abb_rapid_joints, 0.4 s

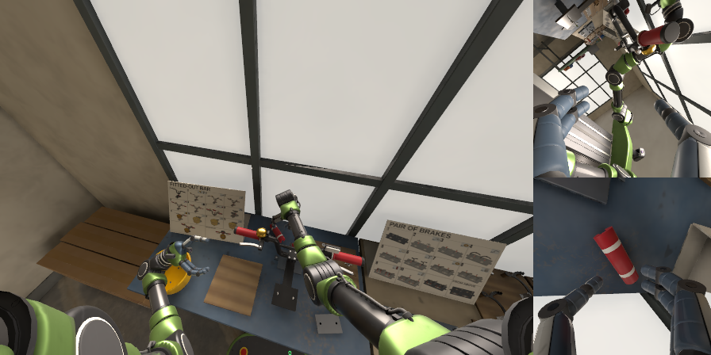R joints -15 27 64 -21 -92 -79, 627 -70 856, 4 34 -94, -9 94 33, 53, tips 0 -35 145, 12 34 147, -12 34 147. L joints 40 0 79 120 -106 148, 390 235 1032, -12 -98 15, 77 1 64, 90, tips 0 54 146, 12 -53 147, -12 -53 147. Torso joints 693. Base. Camera 116 2 1703, 72 1 -69, 1 -100 0
T_ROB_R: MoveAbsJ [-14.8,27.2,64.3,-20.7,-91.5,-79.1], vmax, fine, tool0;
T_ROB_R: g_MoveTo 52.5;
T_ROB_R: Set_thumb [0.0,-35.4,145.4];
T_ROB_R: Set_index [11.5,34.1,146.6];
T_ROB_R: Set_middle [-11.5,34.2,146.6];
T_ROB_L: MoveAbsJ [39.7,-0.2,78.5,120.1,-105.7,148.3], vmax, fine, tool0;
T_ROB_L: g_MoveTo 90.3;
T_ROB_L: Set_thumb [0.0,54.3,145.7];
T_ROB_L: Set_index [11.5,-53.1,146.7];
T_ROB_L: Set_middle [-11.5,-53.0,146.6];
Set_torso [693.2];
Set_base [0.0,0.0,0.0];

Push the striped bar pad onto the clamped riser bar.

T_ROB_R: MoveAbsJ [-16.5,30.4,58.4,-24.7,-83.5,-100.5], vmax, fine, tool0;
T_ROB_R: g_MoveTo 52.9;
T_ROB_R: Set_thumb [0.0,-34.9,145.5];
T_ROB_R: Set_index [11.5,34.0,146.5];
T_ROB_R: Set_middle [-11.5,35.0,146.8];
T_ROB_L: g_MoveTo 90.9;
T_ROB_L: Set_thumb [0.0,54.1,145.5];
T_ROB_L: Set_index [11.5,-53.0,146.5];
T_ROB_L: Set_middle [-11.5,-52.9,146.4];
